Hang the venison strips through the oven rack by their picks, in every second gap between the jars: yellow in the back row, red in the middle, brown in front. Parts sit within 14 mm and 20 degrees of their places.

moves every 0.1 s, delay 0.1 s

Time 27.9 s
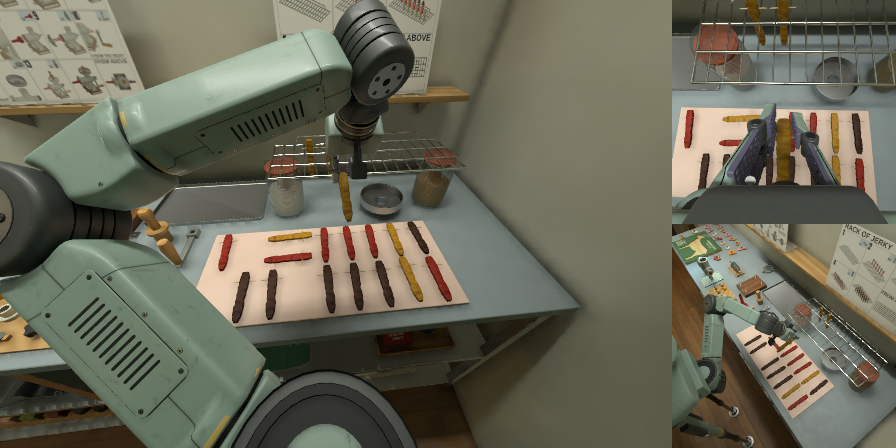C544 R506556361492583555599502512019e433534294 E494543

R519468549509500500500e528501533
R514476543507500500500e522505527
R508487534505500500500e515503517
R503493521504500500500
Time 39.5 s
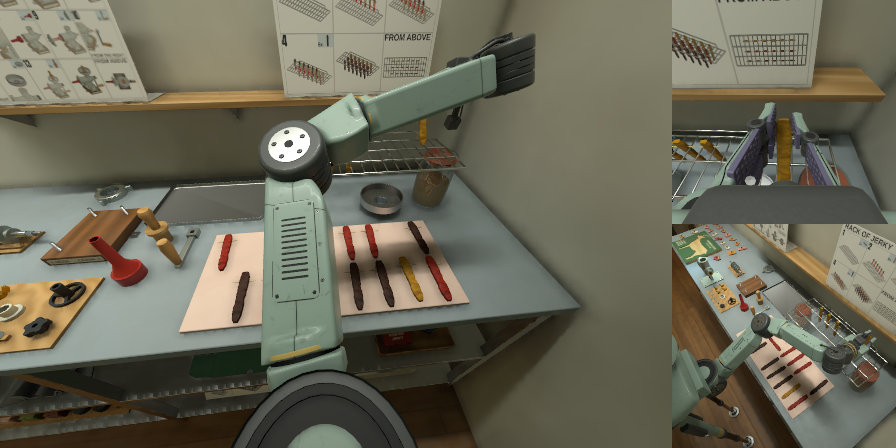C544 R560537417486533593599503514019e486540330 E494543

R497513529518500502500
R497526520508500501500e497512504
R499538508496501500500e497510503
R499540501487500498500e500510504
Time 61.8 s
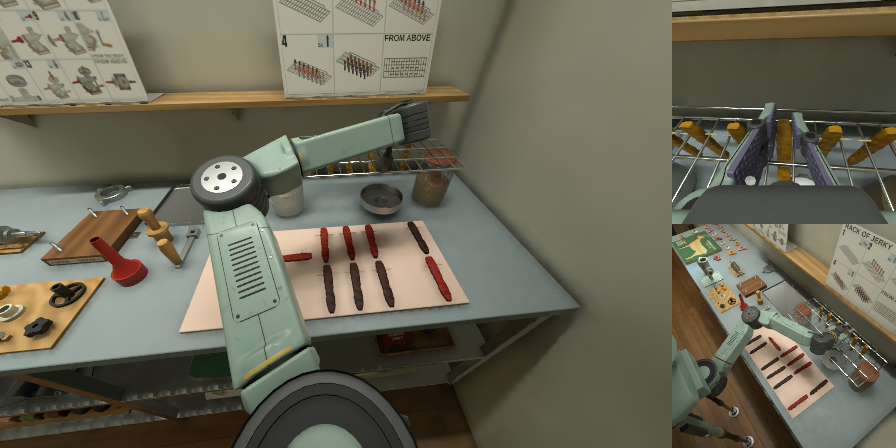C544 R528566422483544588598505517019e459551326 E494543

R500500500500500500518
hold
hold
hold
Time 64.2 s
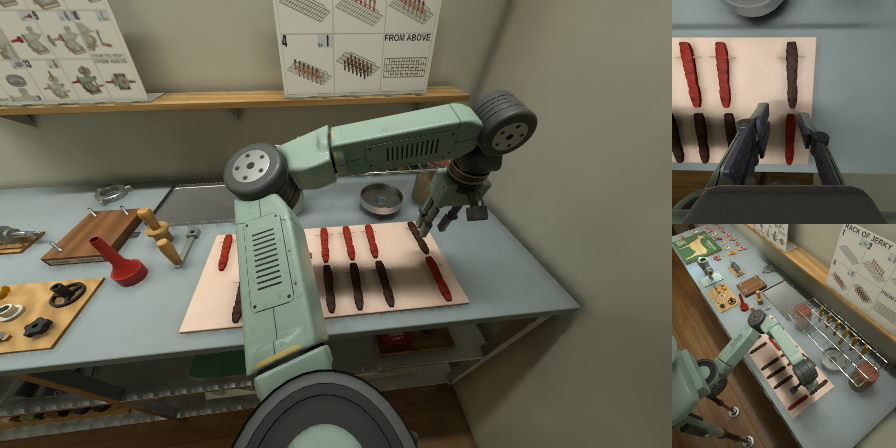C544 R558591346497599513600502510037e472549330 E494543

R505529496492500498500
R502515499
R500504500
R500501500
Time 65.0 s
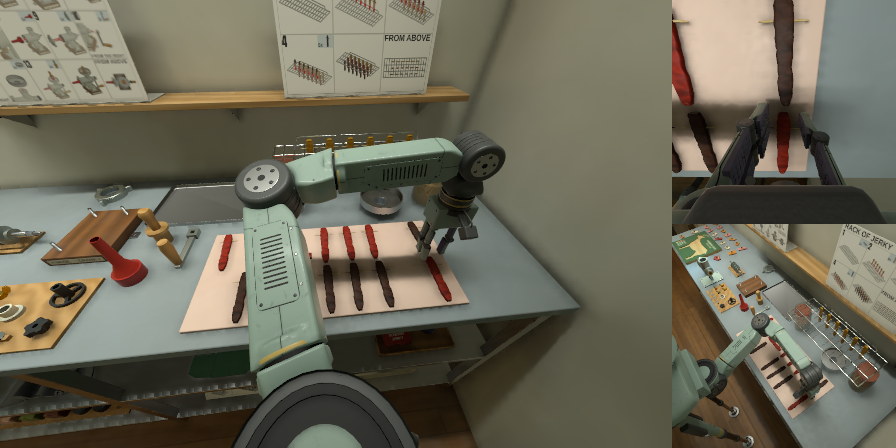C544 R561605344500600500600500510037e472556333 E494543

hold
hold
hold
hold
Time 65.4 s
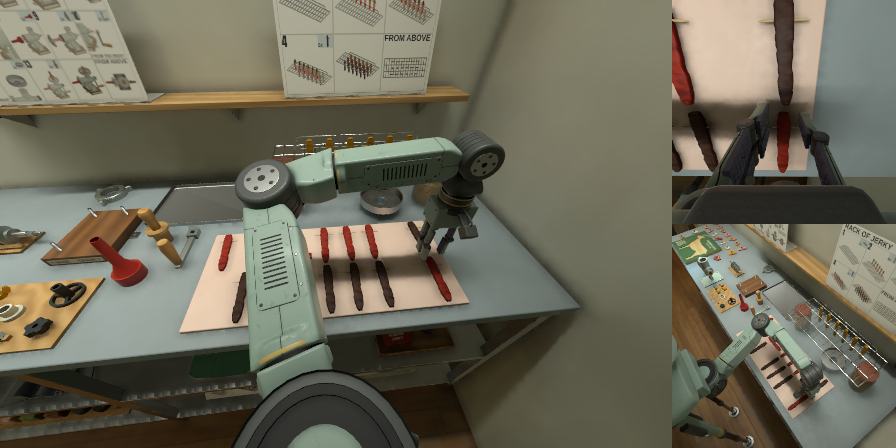C544 R561605344500600500600500510037e472556333 E494543

R500507499501501500500
R500514499
R500514500
R500509500
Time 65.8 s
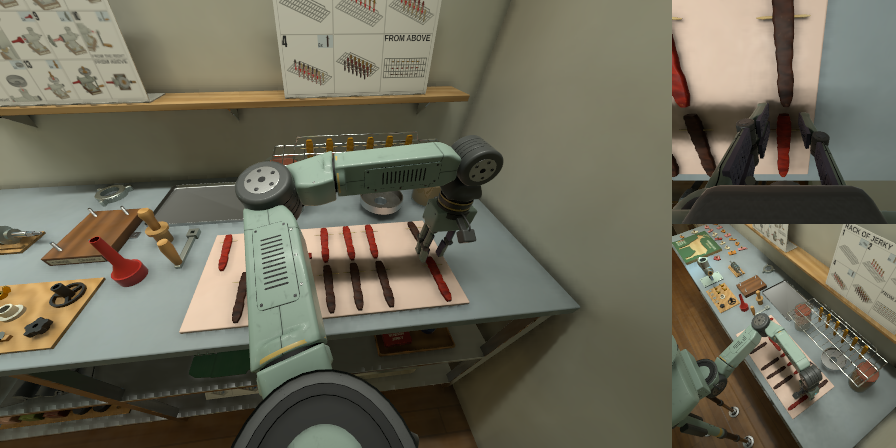C544 R561608343500600500600500509037e472558333 E494543

R500505500
R500502500
hold
hold
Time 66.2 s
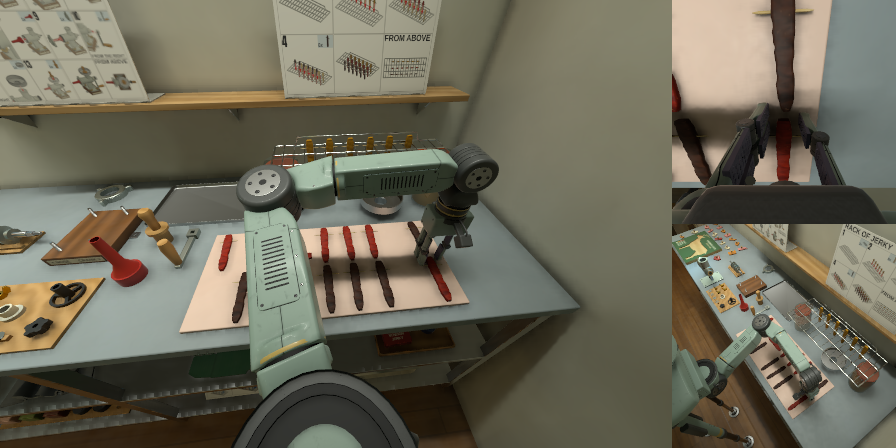C544 R561610343500600500600500509037e472559333 E494543

R500500500500500500473
hold
hold
hold
hold
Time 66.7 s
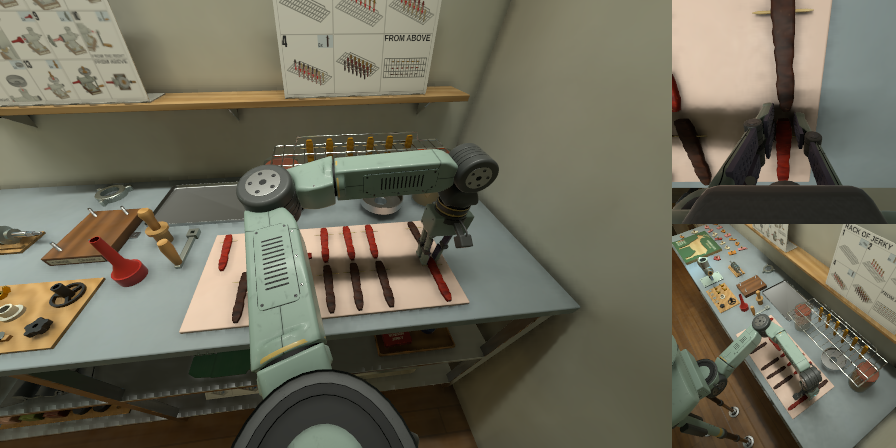C544 R561610343500600500600500509021e472559333 E494543

hold
hold
hold
R500492500501500500500
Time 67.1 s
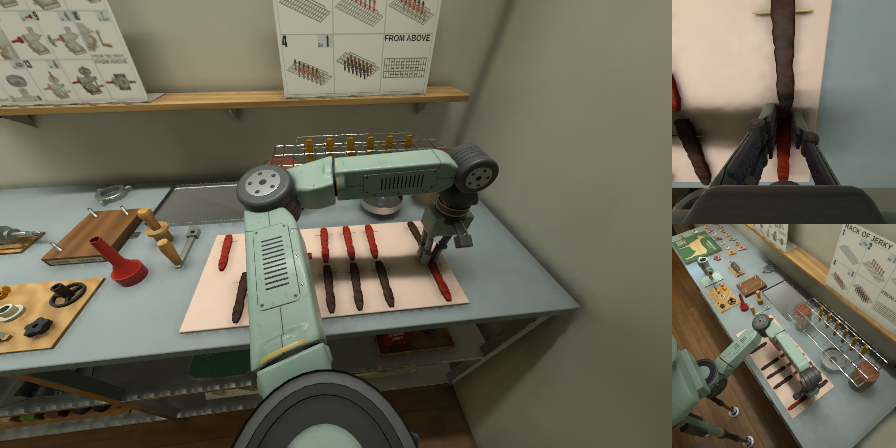C544 R561610343500600500600500509019e472559333 E494543

R500480501503500500500
R501465505507500501500
R502451510510500501500
R502444515513500502500
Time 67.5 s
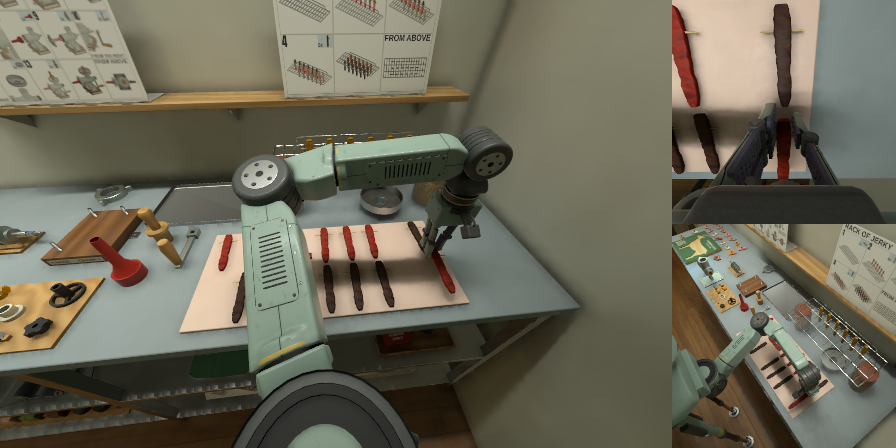C544 R561599345499600508600500509019e472554332 E494543

R502445520515500502500
R503446524516499502500
R503445528517499502500
R502448531517499502500
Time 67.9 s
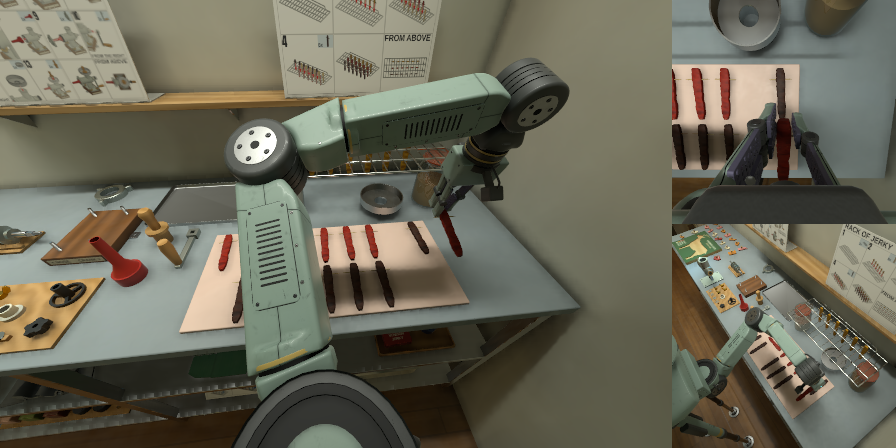C544 R562575354497596529600500510019e476539328 E494543

R502448534517500502500e512482492
R501452537516500501500e513493499
R500456541516499501500e512492498
R500461544515500502500e513496500
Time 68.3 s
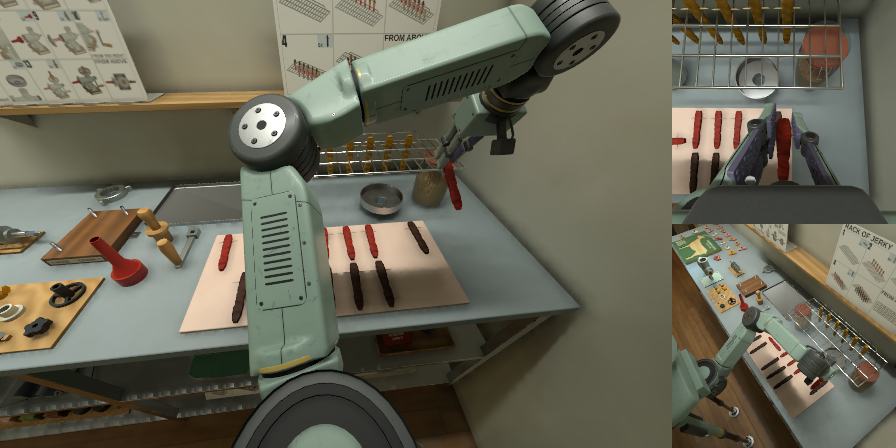C544 R563553370495586551599500510019e481531324 E494543

R499469545513500502500e512504504
R498479540510500501500e509504504
R498488531508500500500
R499494519505500500500
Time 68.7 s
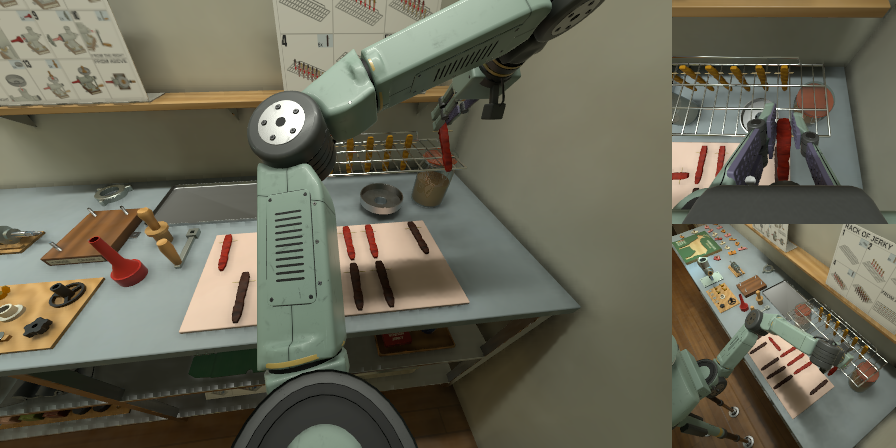C544 R563540387493576564599500511019e487530325 E494543

R500498509
hold
hold
hold
hold
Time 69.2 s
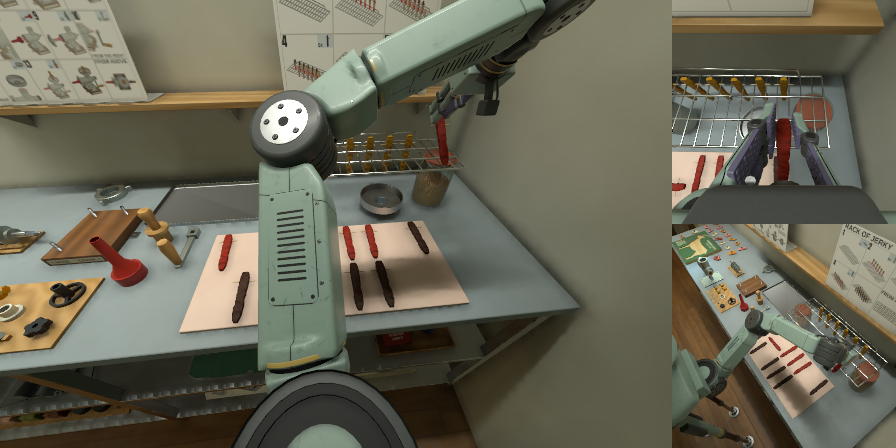C544 R563539391493574566599500510019e488530325 E494543

R498499514506500500500e500510506
R496497529512500501500e499514508
R495497539515500502500e499517510
R495497543518499502500e499520511
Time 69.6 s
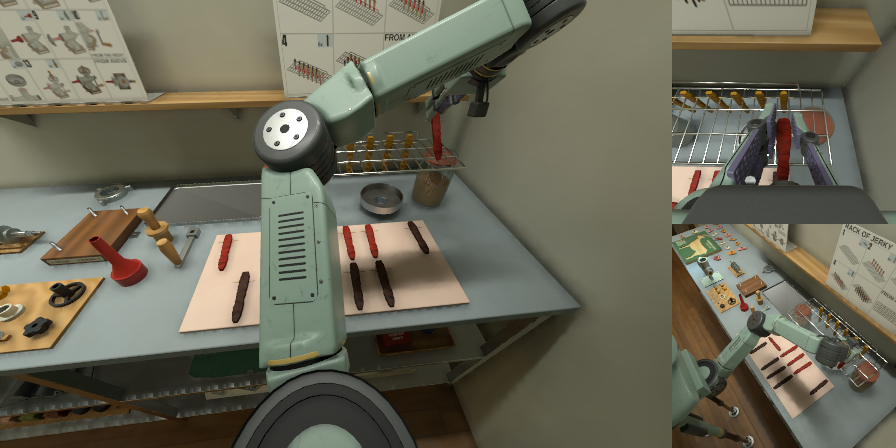C544 R562539399492567574599500511019e488533327 E494543

R495503544519500501500e494519509
R495511539519500502500e489517506
R497522518518500502500e484517505
R500534497515500502500e480518504
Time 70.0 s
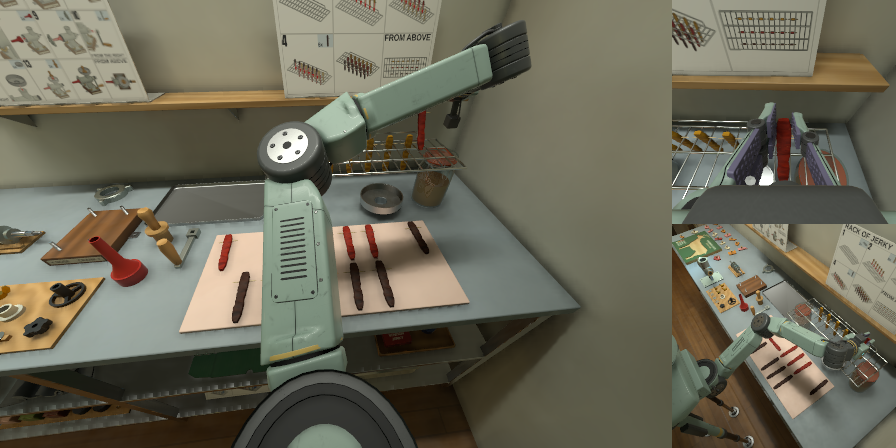C544 R560541416490545589599500512019e486541330 E494543

R502539485514501501500e482517503
R502537482514500501500e487510501
R502535484512500501500e493507501
R502529488509500501500
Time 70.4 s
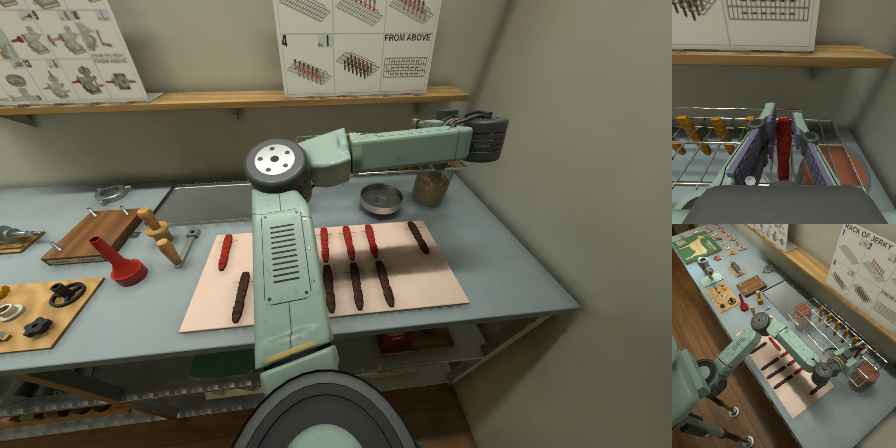C544 R560558409490524597599499510019e478547332 E494543

R501521494505500501500
R500513497
R500506499
hold
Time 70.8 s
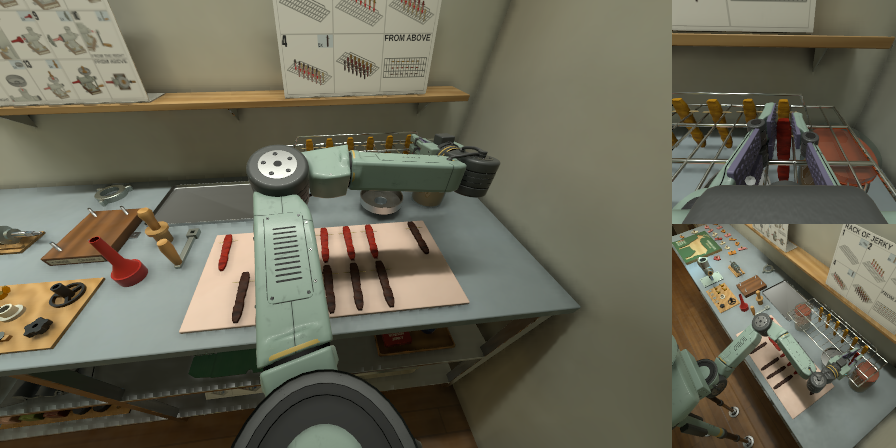C544 R561566407490517598599499510019e478550333 E494543

R500500500
hold
R500500500500500500518
hold
hold
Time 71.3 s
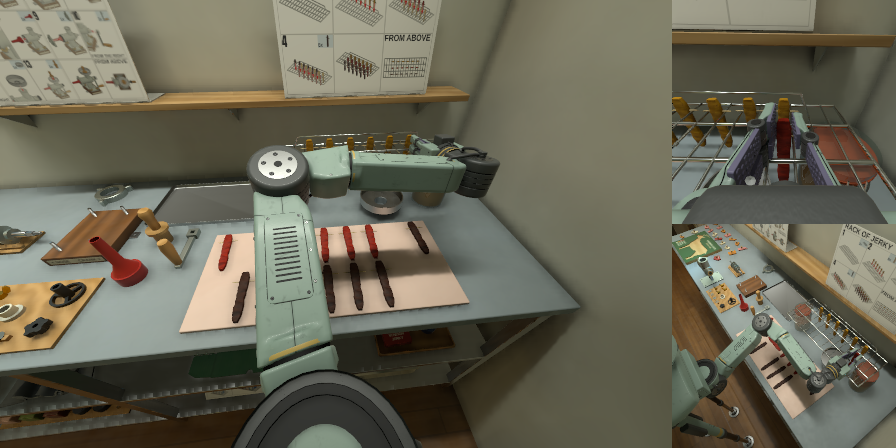C544 R561566407490518598599499510020e478550333 E494543

hold
hold
hold
R500499498
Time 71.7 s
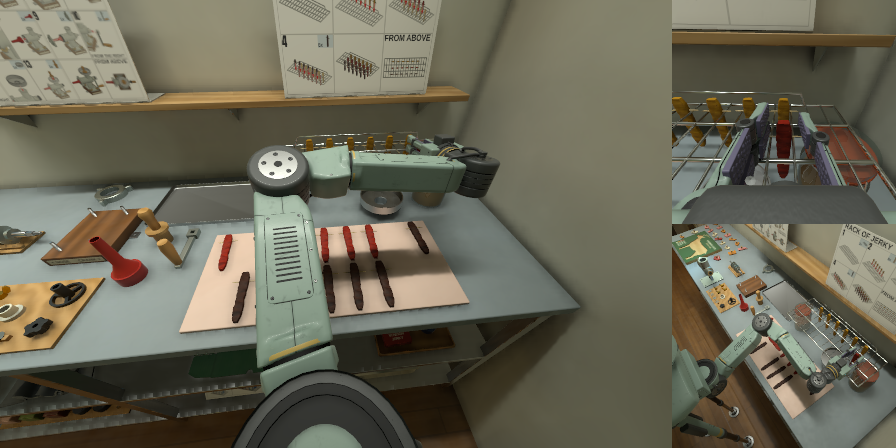C544 R561566407490518598599499510037e478550333 E494543

R500494489497500500500
R500489477492499499500
R497487463486499499500
R493489453482500499500e492490494
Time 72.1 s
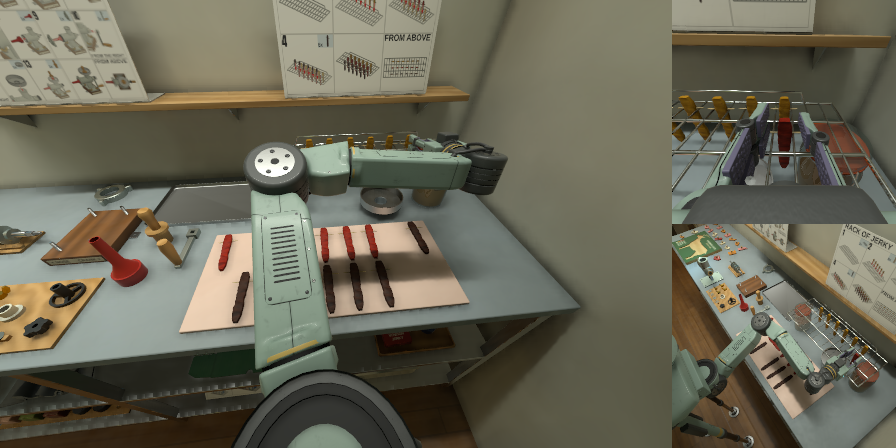C544 R561563402490523597599499511037e477548332 E494543

R488494453479500498500e489496495
R484501457478499498500e489500496
R480508461477499499500
R477514467477499499500e483499494
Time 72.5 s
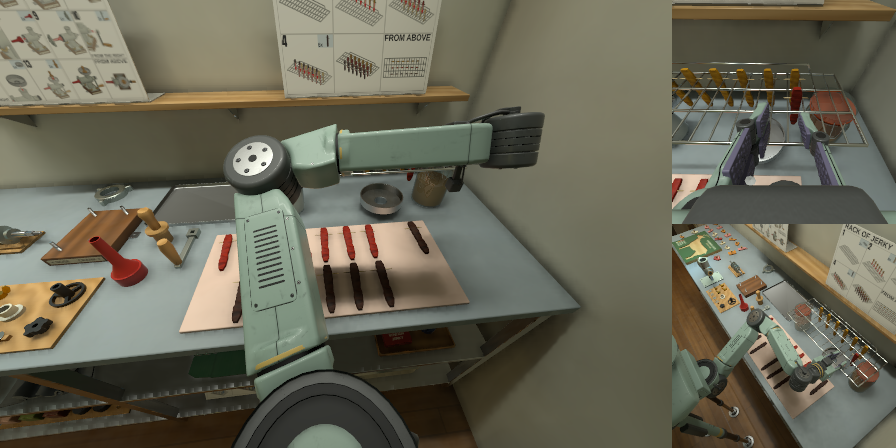C544 R556560382491550586599500511037e472545329 E494543

R473520474477499499500e477495489
R470526478477500499500e471494485
R469534484477500499500e471506488
R468539490477500499500e472511489
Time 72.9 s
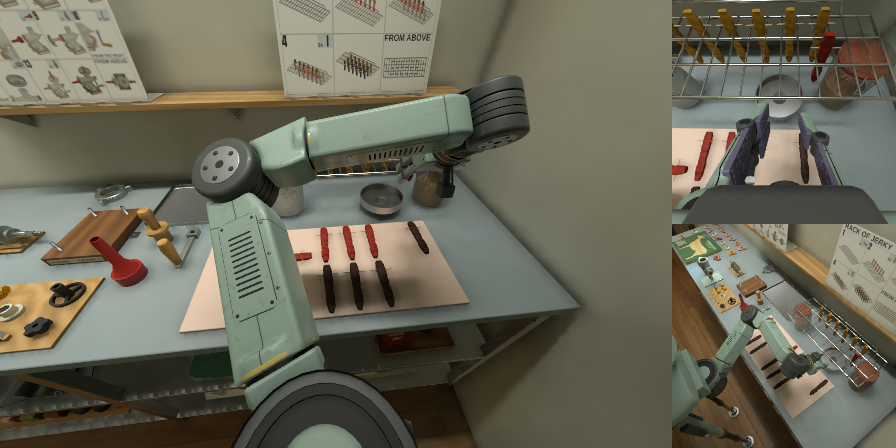C544 R544569370491575565599502510037e462544325 E494543

R468546498477500499500e472515490
R471549504479500499500
R477549508482500499500e485518497
R483544511486500499500e492511498
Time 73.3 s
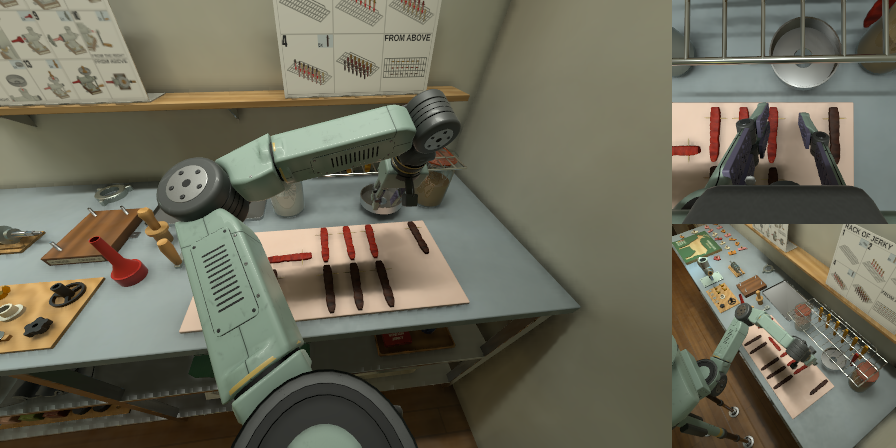C544 R531588368493592537599504509037e451551322 E494543

R489532510491500499500e496509500
R494523508494500499500
R497511505497500500500
R499504502
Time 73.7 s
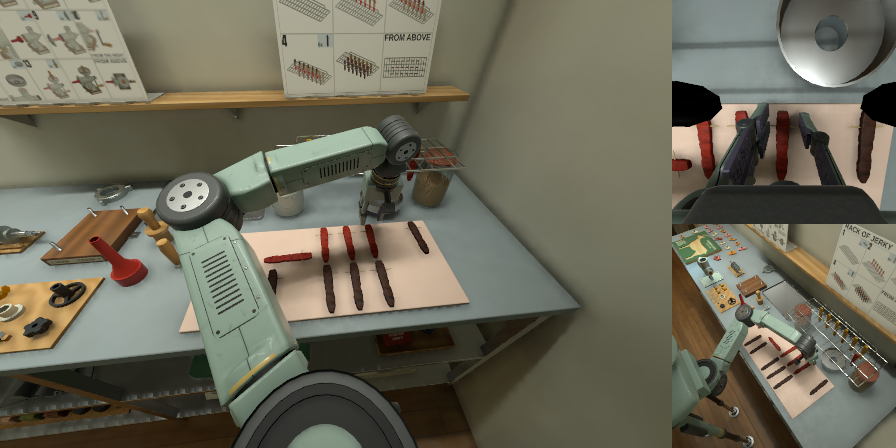C544 R526603372494597522600504508037e448556321 E494543

hold
hold
hold
R500506501500501500500
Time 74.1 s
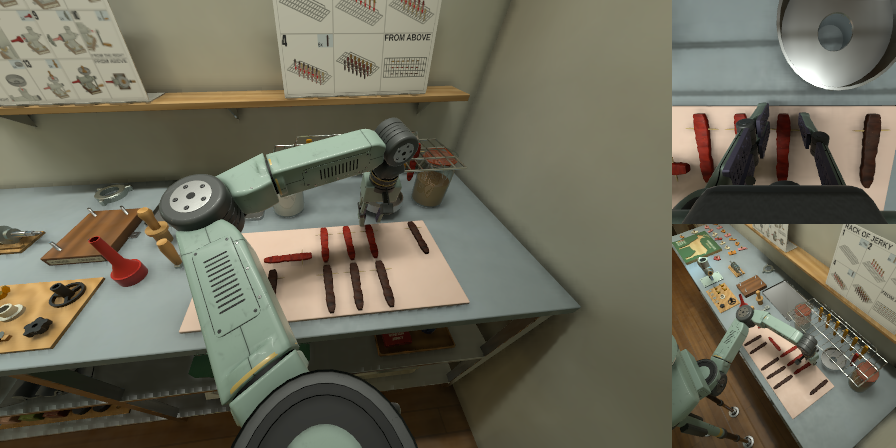C544 R526604373494597521600505508037e448557322 E494543

R499513501499502499500
R499514501
R499509501
R500504500
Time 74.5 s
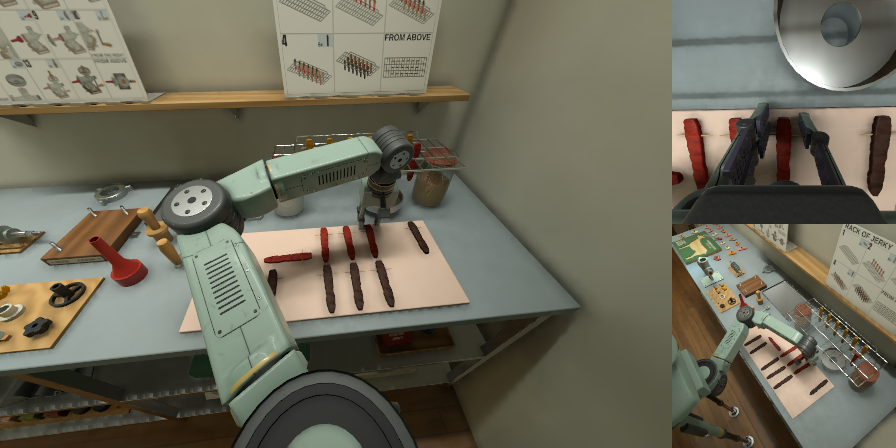C544 R525609373495598521600504507037e448559322 E494543

hold
hold
R500500500500500500473
hold
hold
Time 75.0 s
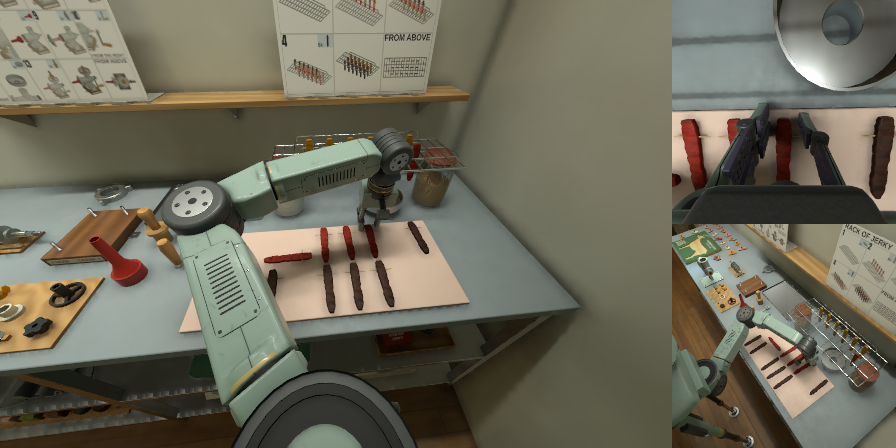C544 R525609373495598521600504507035e447560322 E494543

hold
hold
hold
R500498499
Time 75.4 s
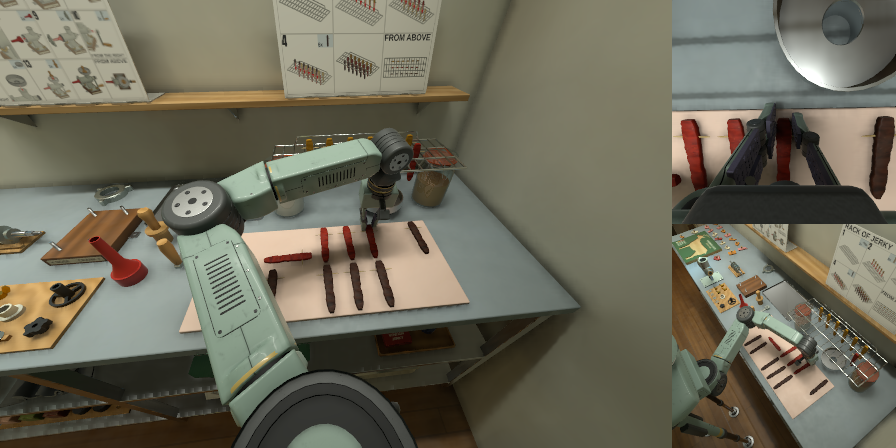C544 R525609373495598521600504507020e447560322 E494543

R502486494502500500500
R504471489504500500500
R509455487507499501500
R514445488509499501500
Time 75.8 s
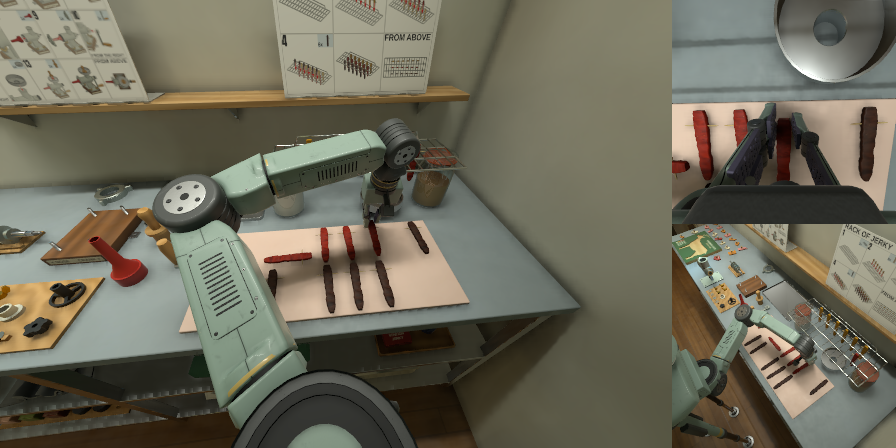C544 R527601370495597525600504507019e447556321 E494543

R519439491511499500500
R521440497512499500500
R523439503513499500500e522468498
R524438508514499500500e525470498
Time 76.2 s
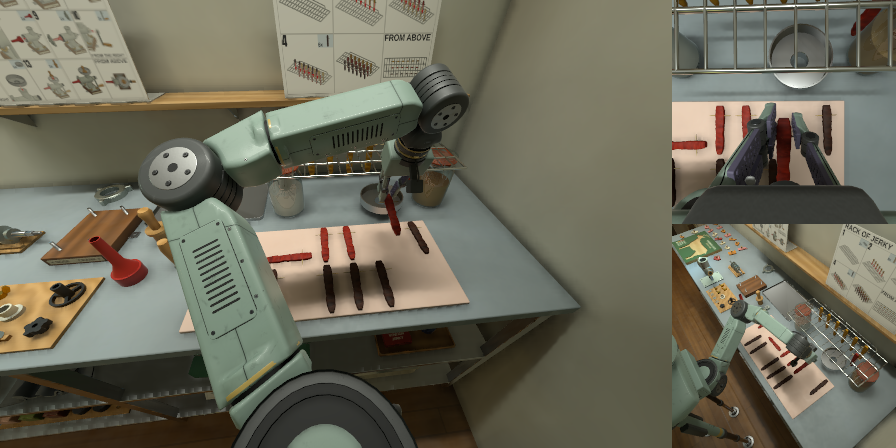C544 R535574367494591541600502509019e453541318 E494543

R523441516515499500500e527477501
R520445524514499500500e528488507
R516453534513500501500e526491507
R512462540511500501500e524496508
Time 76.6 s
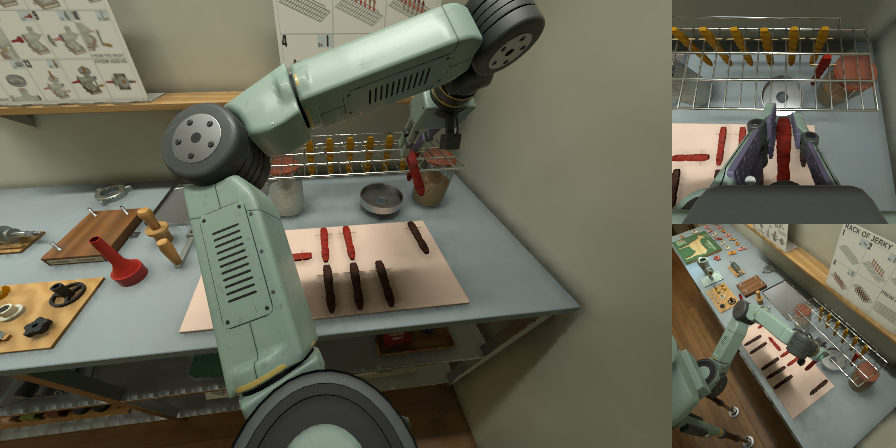C544 R544549375494581558599500511019e464531319 E494543

R506477536508500500500e517505510
R502488529506500500500e511507509
R500496517
hold
